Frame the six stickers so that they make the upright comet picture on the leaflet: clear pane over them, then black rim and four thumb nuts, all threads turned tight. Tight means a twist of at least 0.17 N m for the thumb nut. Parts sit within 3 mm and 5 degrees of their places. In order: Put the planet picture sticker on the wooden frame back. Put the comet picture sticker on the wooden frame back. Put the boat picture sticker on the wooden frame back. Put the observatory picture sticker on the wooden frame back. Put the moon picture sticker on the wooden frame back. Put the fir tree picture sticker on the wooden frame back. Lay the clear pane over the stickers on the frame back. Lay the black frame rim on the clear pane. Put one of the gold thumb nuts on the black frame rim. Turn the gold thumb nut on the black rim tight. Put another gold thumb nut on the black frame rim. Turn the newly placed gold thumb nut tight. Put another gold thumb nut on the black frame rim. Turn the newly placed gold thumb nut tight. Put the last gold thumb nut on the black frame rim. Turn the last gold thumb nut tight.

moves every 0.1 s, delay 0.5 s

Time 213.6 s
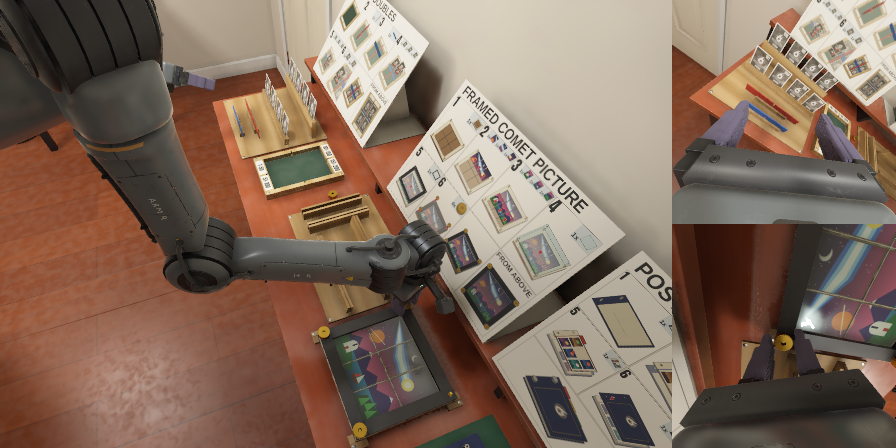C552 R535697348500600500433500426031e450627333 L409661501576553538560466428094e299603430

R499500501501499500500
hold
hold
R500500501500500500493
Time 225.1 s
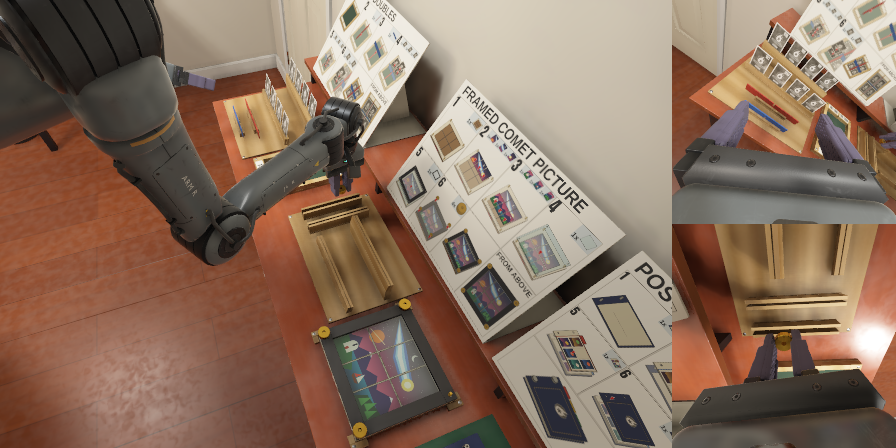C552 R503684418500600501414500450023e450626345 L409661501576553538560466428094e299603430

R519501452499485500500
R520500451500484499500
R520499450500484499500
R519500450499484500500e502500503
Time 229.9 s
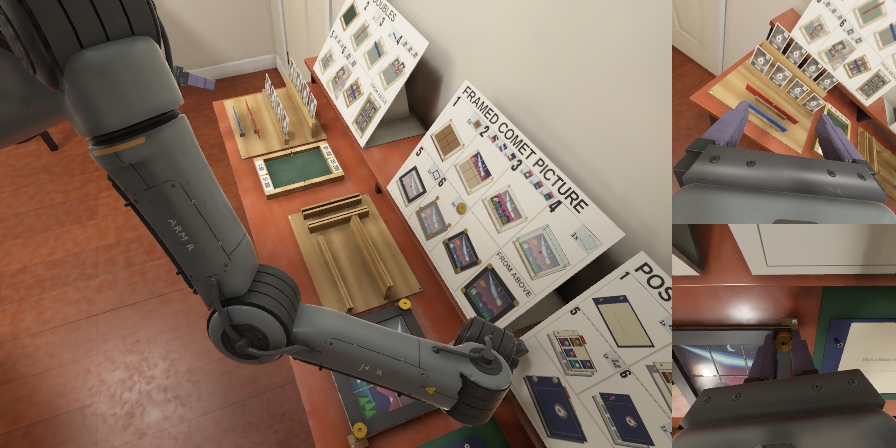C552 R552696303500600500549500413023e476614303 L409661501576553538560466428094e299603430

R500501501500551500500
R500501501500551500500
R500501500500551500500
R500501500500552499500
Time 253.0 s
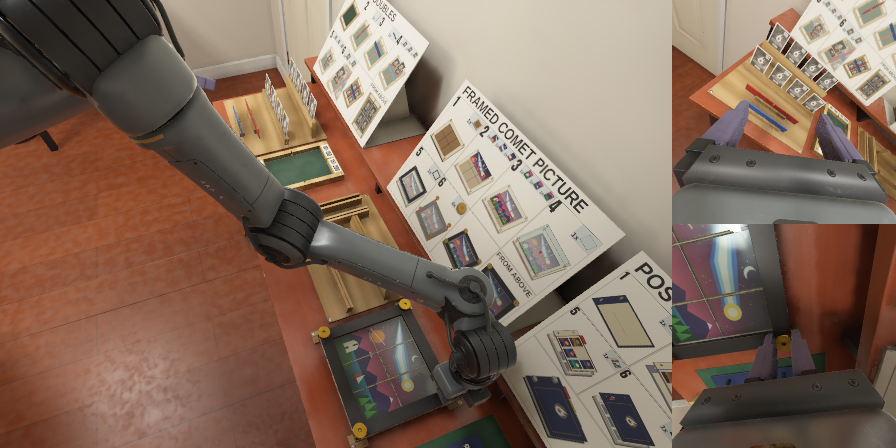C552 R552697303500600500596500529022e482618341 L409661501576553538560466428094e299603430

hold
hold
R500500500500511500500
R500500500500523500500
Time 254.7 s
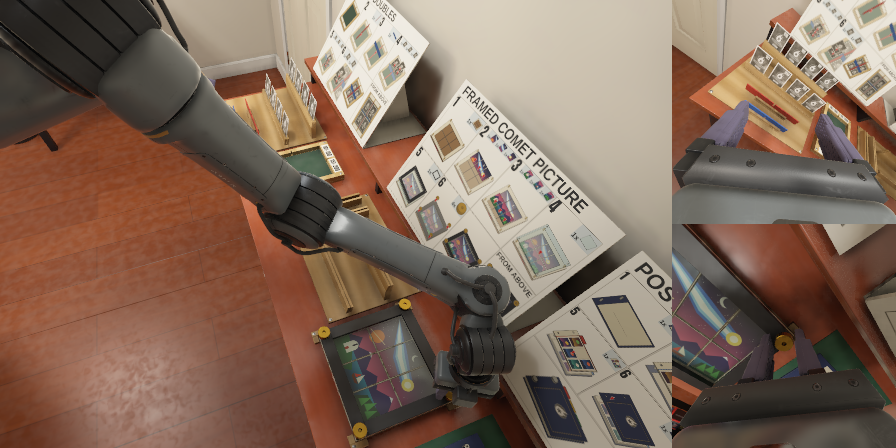C552 R552697303500600500598500481031e487615345 L409661501576553538560466428094e299603430

R473466491502475485500e447518503
R471466491501473483500e458510518
R473467490501474483500e474503528
R478475492500480487500e488499524
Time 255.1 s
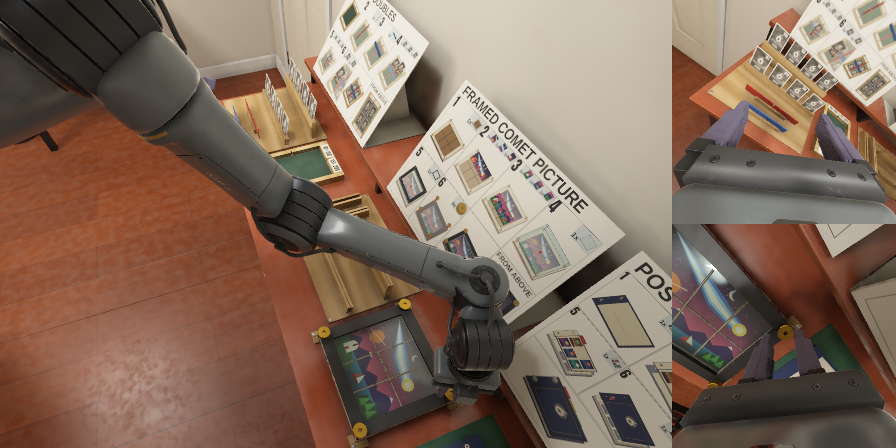C552 R550687302506600500599494489033e480619343 L409661501576553538560466428094e299603430

R484484494500487492500e497497516
R492492497500493496500
hold
R500500500
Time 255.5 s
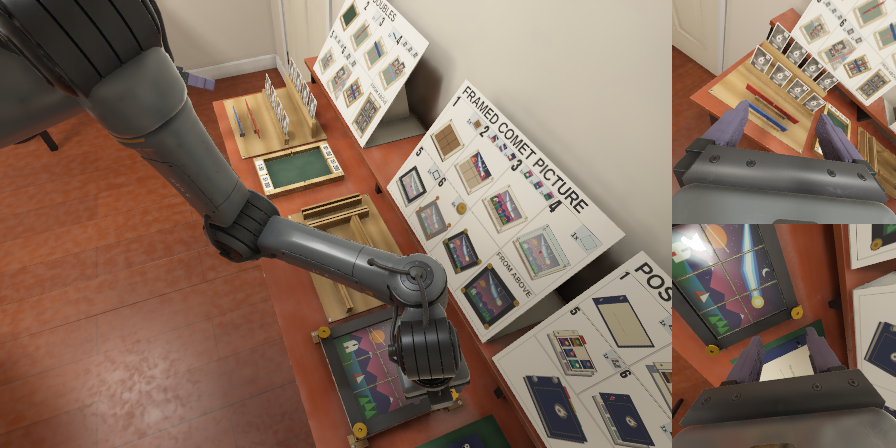C552 R538672298529595509592470526059e461625349 L409661501576553538560466428094e299603430

hold
hold
hold
R494505498499497502477
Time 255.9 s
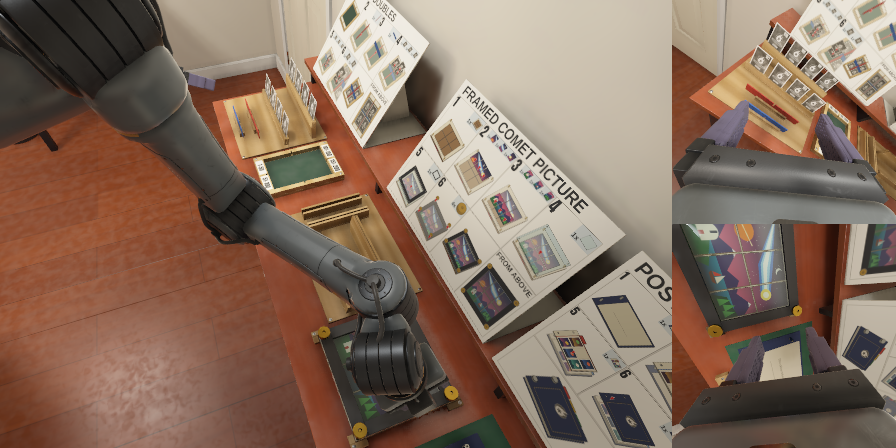C552 R533668296535593513585463538059e460624354 L409661501576553538560466428094e299603430

R487511495497494505500
R476520492494490510500
R467527489493486513500
R462530486492484514500
R463531487492484514500
R471530490493488511500
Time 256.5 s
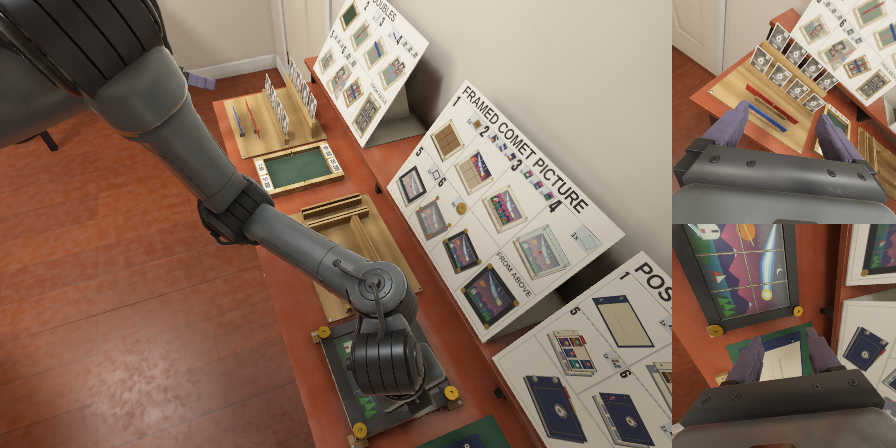C552 R532669296532594512585465541059e458625351 L409661501576553538560466428094e299603430

R481526493496492507500
R491518497498495504500
R496511498498498502500
R498505499499499501500
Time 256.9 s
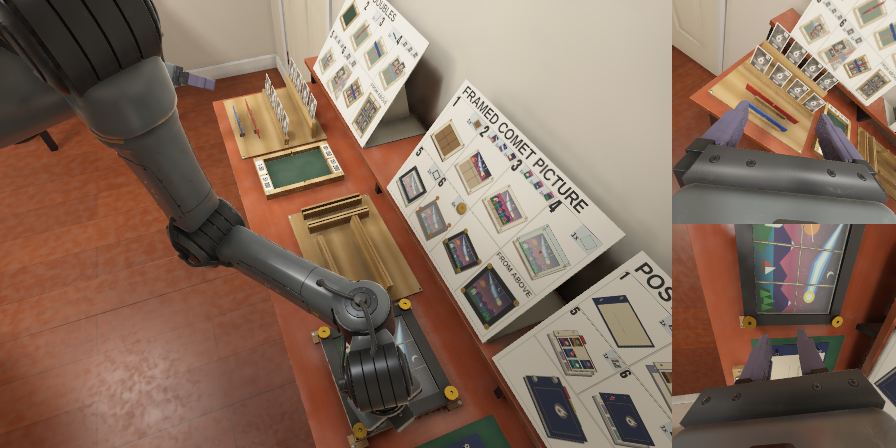C552 R519679291514599507580485558036e447627343 L409661501576553538560466428094e299603430

hold
hold
hold
hold
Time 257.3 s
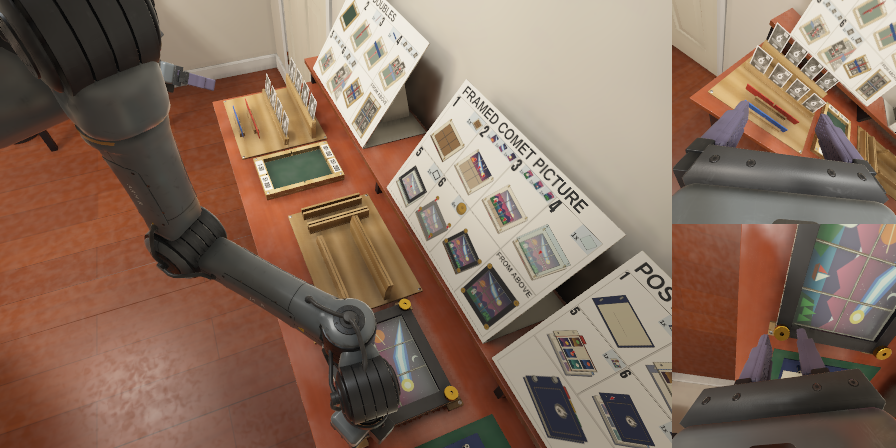C552 R510691288501600501571499570036e442627340 L409661501576553538560466428094e299603430

R500506500
R500512500
R500513501
R500509500
R500505500
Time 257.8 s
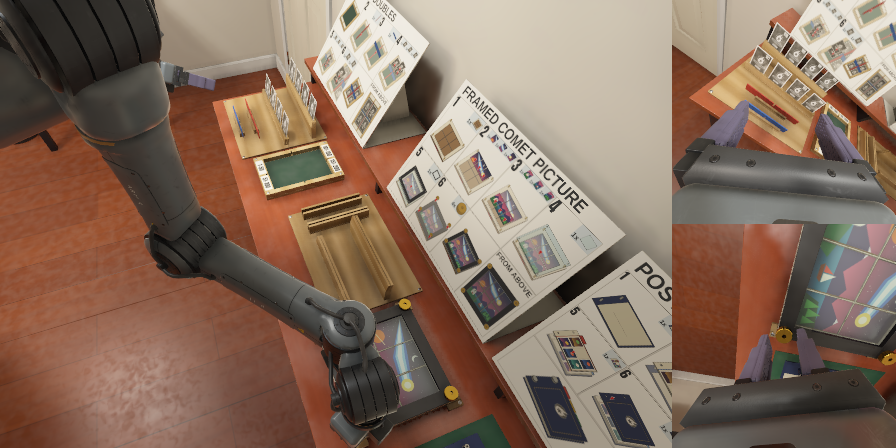C552 R510692287500600500571500570036e442627340 L409661501576553538560466428094e299603430

hold
hold
R500500500500500500477
hold
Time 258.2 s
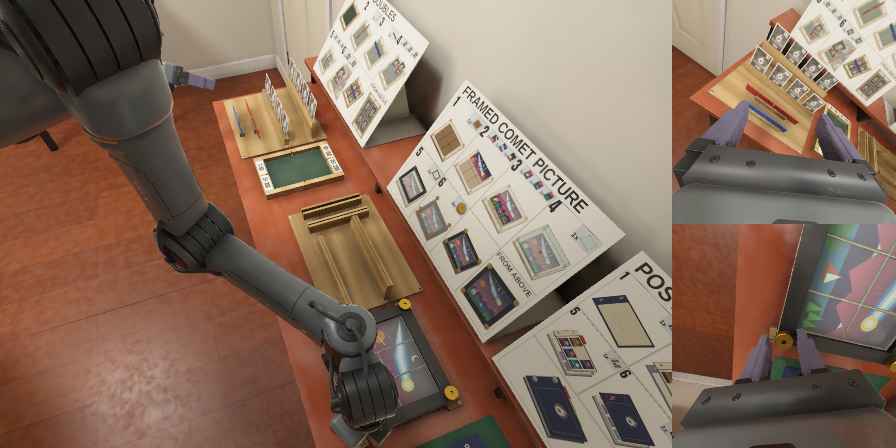C552 R510697288500600500571500570036e445627343 L409661501576553538560466428094e299603430

hold
hold
hold
hold
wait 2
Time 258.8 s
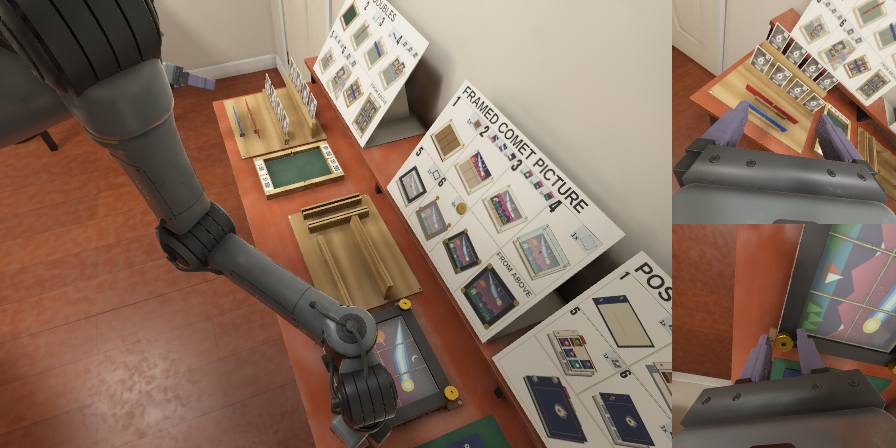C552 R510697287500600500571500570031e445627343 L409661501576553538560466428094e299603430

R500500500500508500500
R500500500500516500500
R500500500500519500500
R500500500500518500500
R500500499500513500500
R500500499500509500500
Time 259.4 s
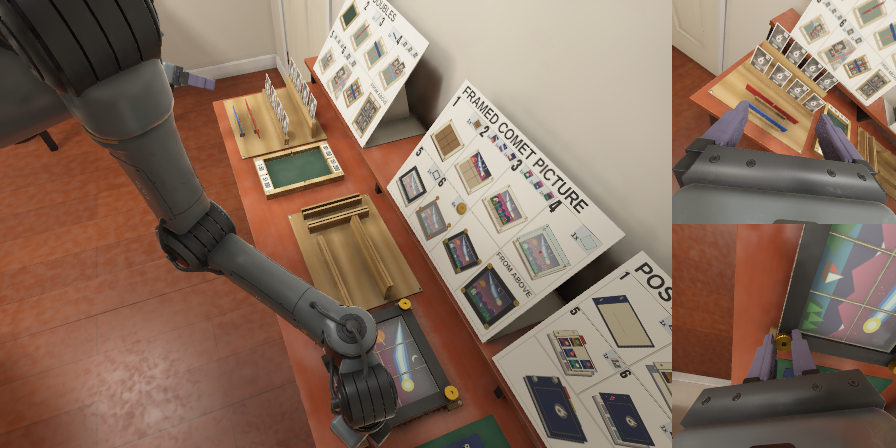C552 R510697287500600500572500569024e446627343 L409661501576553538560466428094e299603430

R500500500500507500500
R500500500500506500500
R500500500500506500500
R500500500500507500500
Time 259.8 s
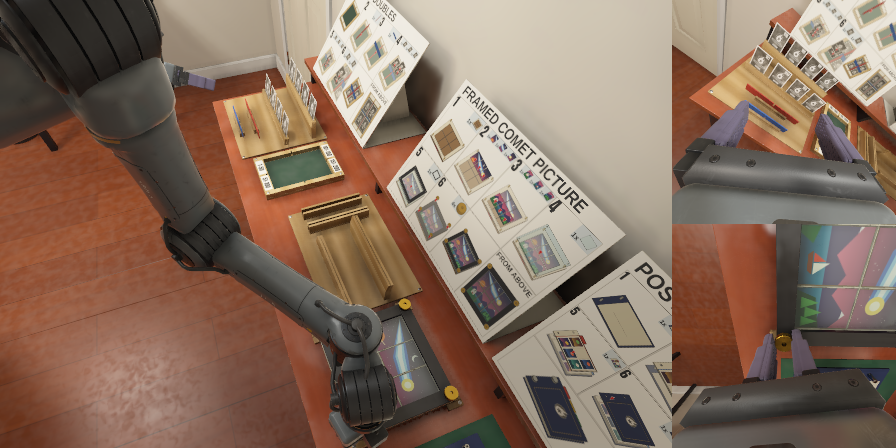C552 R510697287500600500588500548024e448627344 L409661501576553538560466428094e299603430

R500500500500511500500
R500500500500515500500
R500500500500518500500
R500500500500518500500
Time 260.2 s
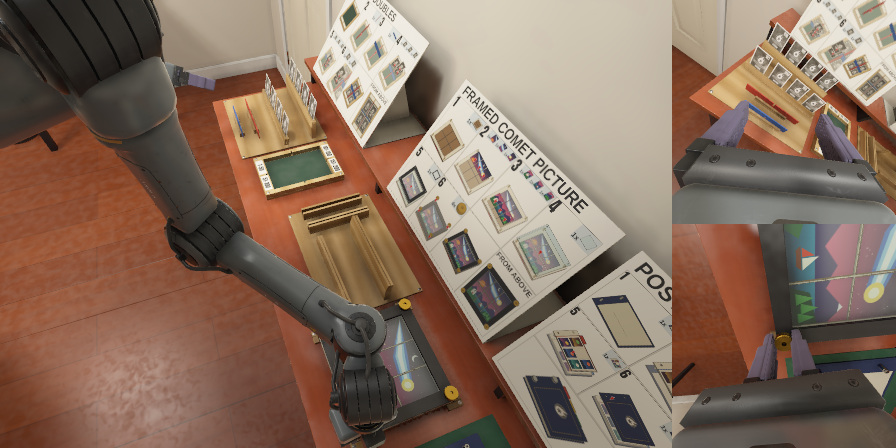C552 R510697287500600500592500539023e449627344 L409661501576553538560466428094e299603430

R500500500500511500500
hold
R500500500500502500500
hold
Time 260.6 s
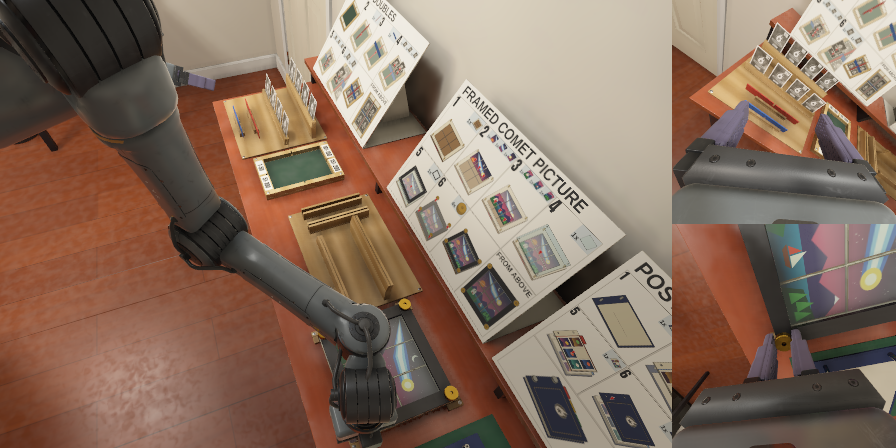C552 R510697287500600500598500522023e451626344 L409661501576553538560466428094e299603430

R500500500500501500511
hold
hold
hold
